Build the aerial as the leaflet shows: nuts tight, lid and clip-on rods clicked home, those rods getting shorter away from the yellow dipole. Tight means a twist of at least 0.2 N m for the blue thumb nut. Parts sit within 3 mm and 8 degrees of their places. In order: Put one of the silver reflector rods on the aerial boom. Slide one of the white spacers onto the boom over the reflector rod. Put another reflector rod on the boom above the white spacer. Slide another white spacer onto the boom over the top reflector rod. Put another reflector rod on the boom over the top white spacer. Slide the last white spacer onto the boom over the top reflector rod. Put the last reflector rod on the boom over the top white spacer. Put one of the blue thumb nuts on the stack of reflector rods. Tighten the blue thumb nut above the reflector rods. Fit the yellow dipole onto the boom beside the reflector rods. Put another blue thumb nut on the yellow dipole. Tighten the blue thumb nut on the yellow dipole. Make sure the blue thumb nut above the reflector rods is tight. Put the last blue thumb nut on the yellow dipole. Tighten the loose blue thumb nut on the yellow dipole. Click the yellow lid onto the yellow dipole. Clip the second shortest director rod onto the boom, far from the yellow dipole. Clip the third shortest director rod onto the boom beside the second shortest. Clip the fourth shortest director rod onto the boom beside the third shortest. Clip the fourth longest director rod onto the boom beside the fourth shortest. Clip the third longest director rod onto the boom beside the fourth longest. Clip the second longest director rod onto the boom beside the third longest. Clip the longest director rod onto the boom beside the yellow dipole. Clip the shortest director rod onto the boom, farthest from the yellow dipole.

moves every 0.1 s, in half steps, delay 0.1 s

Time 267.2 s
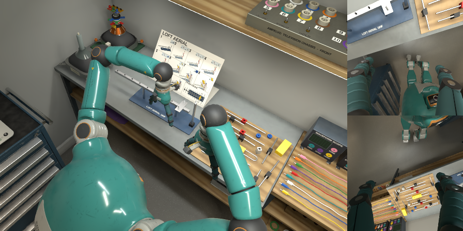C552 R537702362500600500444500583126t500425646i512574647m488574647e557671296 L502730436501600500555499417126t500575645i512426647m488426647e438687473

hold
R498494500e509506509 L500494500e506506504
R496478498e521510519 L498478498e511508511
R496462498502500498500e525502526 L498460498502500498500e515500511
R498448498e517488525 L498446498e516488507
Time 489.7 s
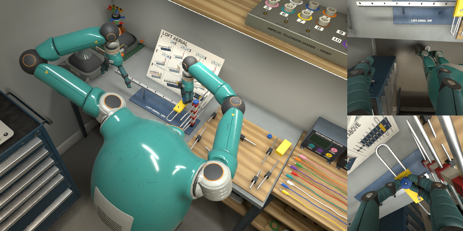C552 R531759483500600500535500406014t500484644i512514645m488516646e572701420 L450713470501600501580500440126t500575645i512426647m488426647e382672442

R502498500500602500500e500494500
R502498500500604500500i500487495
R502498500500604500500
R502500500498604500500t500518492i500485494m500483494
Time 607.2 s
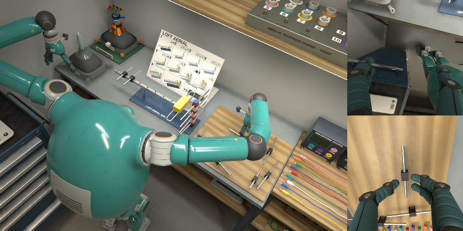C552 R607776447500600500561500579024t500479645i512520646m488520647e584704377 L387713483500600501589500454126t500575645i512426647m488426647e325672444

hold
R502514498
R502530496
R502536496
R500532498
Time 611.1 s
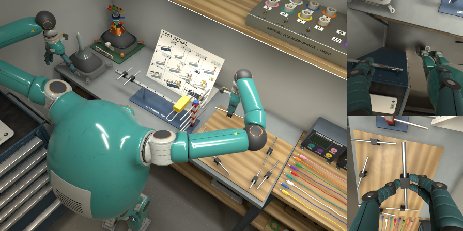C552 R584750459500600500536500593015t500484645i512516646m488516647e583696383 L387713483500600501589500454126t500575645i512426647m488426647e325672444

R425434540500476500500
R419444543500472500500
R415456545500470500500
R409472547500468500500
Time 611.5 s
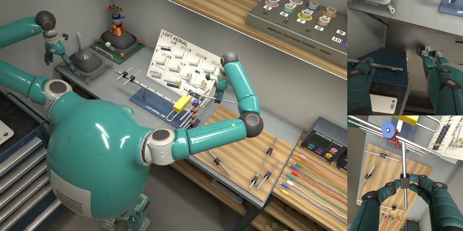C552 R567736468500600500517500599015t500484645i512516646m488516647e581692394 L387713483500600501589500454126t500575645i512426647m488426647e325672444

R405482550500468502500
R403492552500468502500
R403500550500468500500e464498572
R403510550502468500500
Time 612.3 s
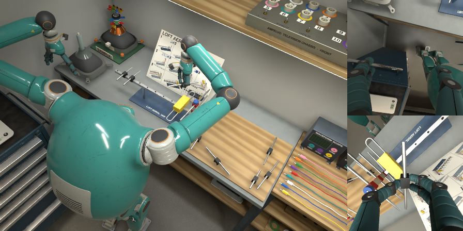C552 R525737490499600500468500595015t500484645i512516646m488516647e565694426 L387713483500600501589500454126t500575645i512426647m488426647e325672444

R403522548502468500500
R403524550502468500500e426504560
R405524550502468500500
R405522550502468500500
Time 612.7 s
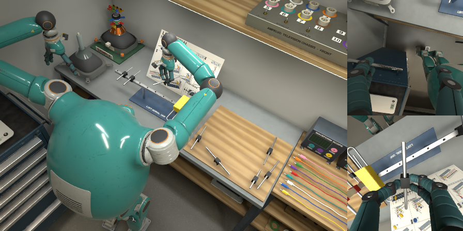C552 R504742501499600501446499584015t500484645i512516646m488516647e551696440 L387713483500600501589500454126t500575645i512426647m488426647e325672444

R403524548502468500500
R403524550502468500500
R407524548502468500500
R413522545502470500500
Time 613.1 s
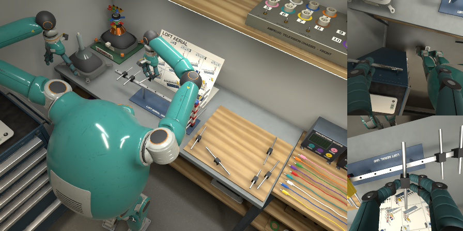C552 R483747512499600501428499569015t500484645i512516646m488516647e530698451 L387713483500600501589500454126t500575645i512426647m488426647e325672444

R423518539502474500500
R444516529502480500500
R465514518502488500500
R485508509
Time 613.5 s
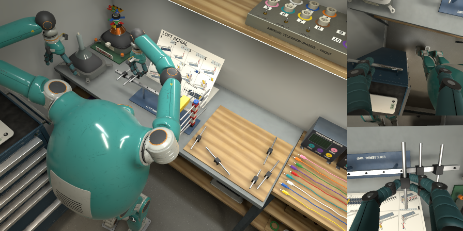C552 R468751519499600501416499555015t500484645i512516646m488516647e510699456 L386713483500600501589500454126t500575645i512426647m488426647e325672444

hold
Ri500490496
R500500500
R500502498
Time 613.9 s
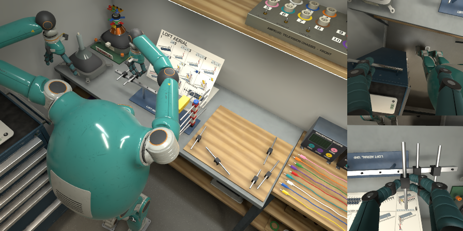C552 R467752520499600501416498554015t500484645i512516646m488516647e507699456 L387713483500600501589500454126t500575645i512426647m488426647e325672444

R507514490
R513526483e538510498
R513532479502500500500
R511530483
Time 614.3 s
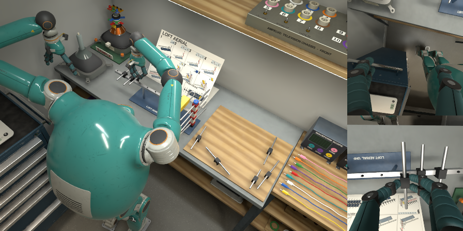C552 R469756518499600502416498554015t500484645i512516646m488515647e511701456 L387713483500600501589500454126t500575645i512426647m488426647e325672444

R507526490
R502522498
R500520500
R500518500
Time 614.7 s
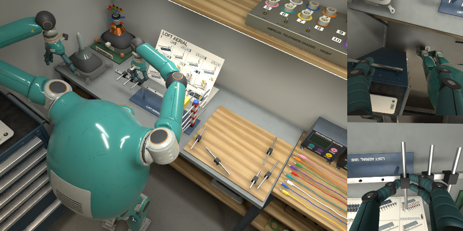C552 R470761516499600502416498554015t500484645i512516646m488515647e516704455 L387713483501600501589500454126t500575645i512426647m488426647e325672444

R500510500
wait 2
Rt500516493i500488495m500488495
R500508500t500526486i500480491m500479491
R500514500t500533480i500474487m500473487
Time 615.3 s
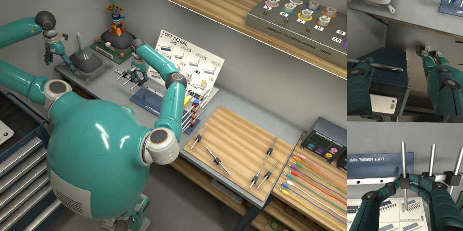C552 R470762516499600503416498554015t500484645i512515646m488515646e516705455 L387713483500600501589500454126t500575645i512426647m488426647e325672444

R500520500
R500528500
R500532500i500474488m500472487
R500532500
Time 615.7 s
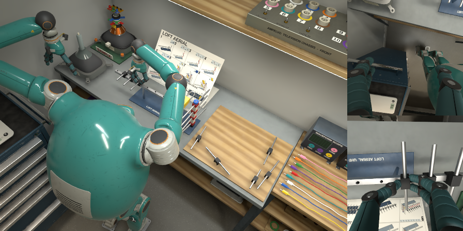C552 R470763516499600503416497554013t500485644i512515645m488515646e516705455 L387713482500600501589500454126t500575645i512426647m488426647e325672444

R500528500
R500520500
R498510500
R498500500
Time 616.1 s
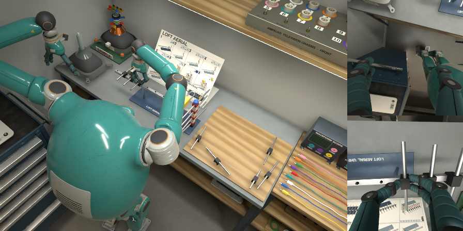C552 R470763516498600503416497554013t500485644i512515645m488515646e516706455 L387713483500600501589500454126t500575645i512426647m488426647e325672444

R498494500
R500492500
hold
hold
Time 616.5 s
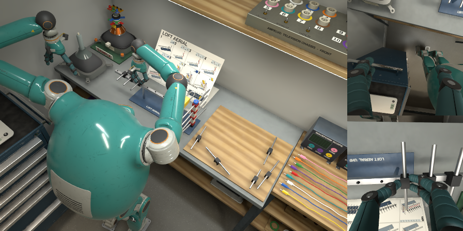C552 R470763516499600502416498554013t500485644i512515646m488515646e516705455 L387713483500600501589500454126t500575645i512426647m488426647e325672444

hold
Rt500525487i500480492m500479491
Rt500509497i500493498m500492498
Rt500499500i500501500m500501500
Rt500498500i500502500m500502500
Rt500498499i500503499m500503499
